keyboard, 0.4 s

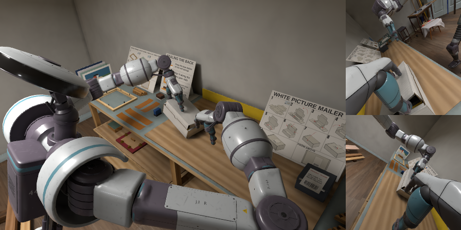R 87 740 902, -1 98 18, -51 -16 85, 68, tips 21 -2 153, 22 118 154, 9 54 93. L -53 773 1230, -2 100 4, -59 -4 81, 58, tips 20 -11 153, 21 -124 153, 9 -54 91. Base. Camera 938, -5 57 82, 100 9 0

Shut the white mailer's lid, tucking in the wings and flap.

L> a8 r6 w17 z7
